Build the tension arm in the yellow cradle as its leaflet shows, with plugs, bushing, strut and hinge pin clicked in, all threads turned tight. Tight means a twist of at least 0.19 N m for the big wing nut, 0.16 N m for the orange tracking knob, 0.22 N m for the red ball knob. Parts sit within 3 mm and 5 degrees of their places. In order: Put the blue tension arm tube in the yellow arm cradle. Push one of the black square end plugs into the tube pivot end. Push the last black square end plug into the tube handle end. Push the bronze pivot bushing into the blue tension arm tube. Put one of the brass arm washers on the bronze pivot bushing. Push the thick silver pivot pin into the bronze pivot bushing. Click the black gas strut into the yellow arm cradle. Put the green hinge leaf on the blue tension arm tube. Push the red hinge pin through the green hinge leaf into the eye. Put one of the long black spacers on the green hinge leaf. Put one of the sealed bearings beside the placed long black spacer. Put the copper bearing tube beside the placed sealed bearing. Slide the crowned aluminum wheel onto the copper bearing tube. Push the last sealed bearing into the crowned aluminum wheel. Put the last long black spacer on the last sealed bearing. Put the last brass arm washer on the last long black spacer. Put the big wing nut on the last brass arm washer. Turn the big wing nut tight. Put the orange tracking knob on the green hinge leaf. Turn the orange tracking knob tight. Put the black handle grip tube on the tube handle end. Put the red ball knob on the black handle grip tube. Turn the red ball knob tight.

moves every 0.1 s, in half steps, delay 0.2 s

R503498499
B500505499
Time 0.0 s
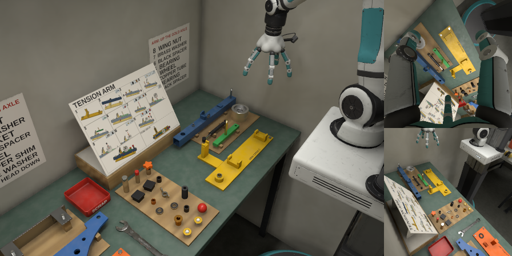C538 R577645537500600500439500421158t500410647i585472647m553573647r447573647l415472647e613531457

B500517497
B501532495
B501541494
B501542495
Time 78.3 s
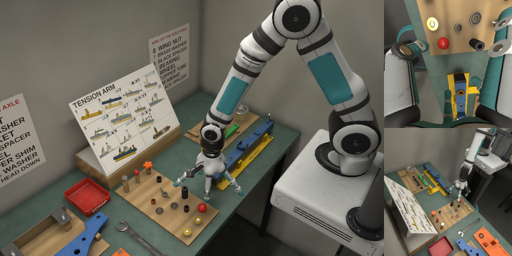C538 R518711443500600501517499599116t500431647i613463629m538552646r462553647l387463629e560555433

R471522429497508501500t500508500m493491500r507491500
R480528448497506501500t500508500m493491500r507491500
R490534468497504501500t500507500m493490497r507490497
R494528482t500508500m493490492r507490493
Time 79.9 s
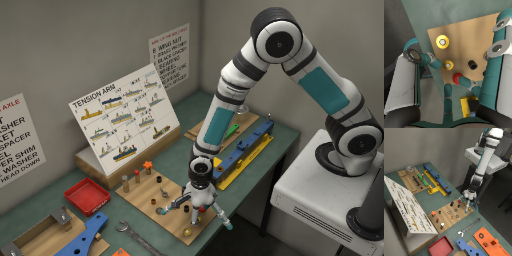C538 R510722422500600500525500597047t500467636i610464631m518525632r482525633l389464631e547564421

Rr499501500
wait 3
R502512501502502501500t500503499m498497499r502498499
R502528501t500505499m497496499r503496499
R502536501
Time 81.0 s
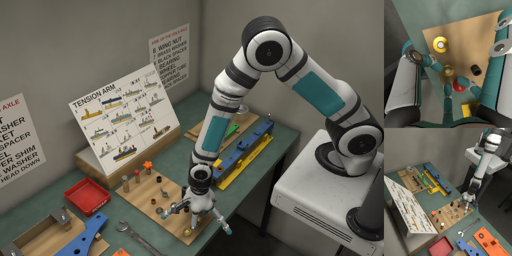C538 R510729422500600500526500597039t500472632i613464629m516522632r484522633l387464629e542570421

Rt500505500m497496500r503496500
Rt500505500m497496500r503496500
Rt500504500m497496500r503496500
Rt500504500m497496500r503496500
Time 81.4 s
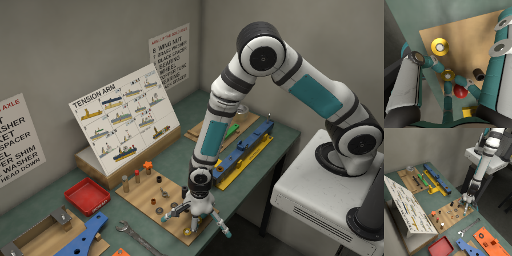C538 R510732422500600500526500597029t500476632i613464629m513517633r487518633l387464629e540572421

Rt500504500m500500499r500500499
Rt500501499m499499498r501498498
Rt500502497i497501503m498497497r502497497l503501503
Ri494502505r503496498l505501504
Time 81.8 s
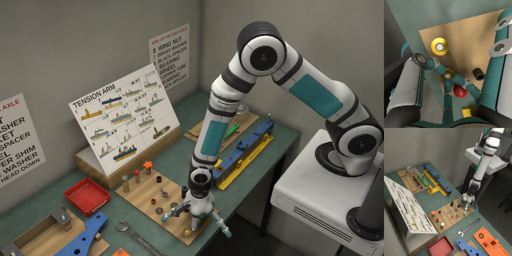C538 R510732422500600500526500597023t500480633i613464629m511515633r489515634l387464629e540572421

Ri494502505l506502505
Rt500503498i494502505m497497498l506502505
Ri494502505m497497498r503497498l506502505
Rt500504498i494502505l506502505
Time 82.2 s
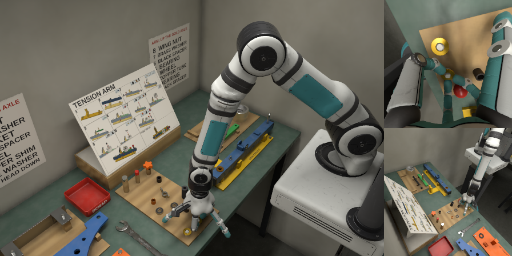C538 R510732422500600500526500597022t500480632i608465633m511514632r489514632l392465633e540572421

Ri494502504l506502504
Ri494502504l506502504
Ri494502504l507502504
Ri494502503l507502504
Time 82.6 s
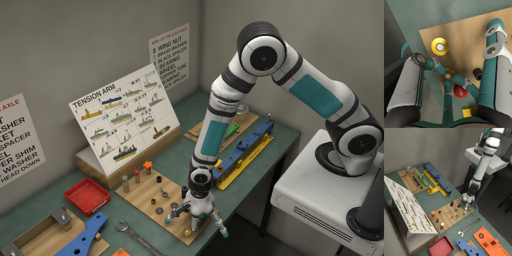C538 R510732422500600500526500597022t500480632i601467639m511515632r489515633l399467638e540572421

Rl507502504
Ri497501502l506502503
R502496501i496501502
R504484502
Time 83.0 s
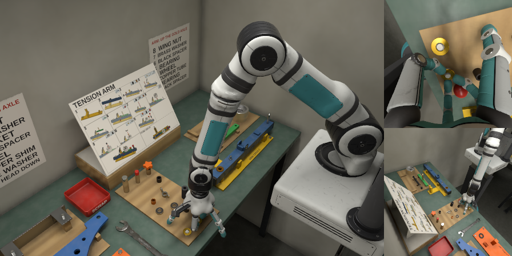C538 R510732422500600500526500597022t500480632i594470643m511515632r489515633l407470643e540572421

R506466507i498500501r503496497
R512446523i498500500m496497497
R520438541
R530446563
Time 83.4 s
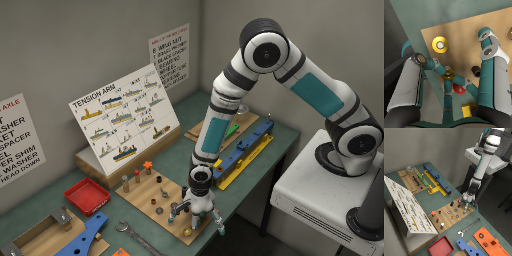C538 R510728423500600500526500597022t500480632i590471645m511515633r490515633l410471645e543569421

R538460581
R540468591
R540472591
R541474589
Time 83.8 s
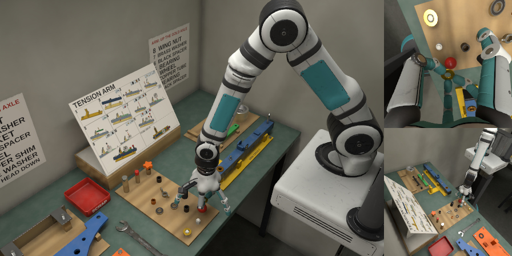C538 R516717436500600500526500597022t500480632i588471645m511515632r490515633l410471645e553560429

R540476591
R540484586
R538492581
R530504567
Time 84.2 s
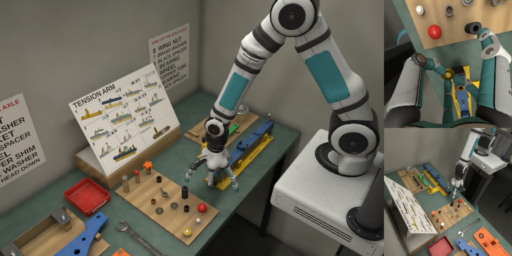C538 R524711456499600500526500597022t500480632i589471645m511515632r490515633l410471645e562555440

R523514549
R515516530
R509512519
R508506508
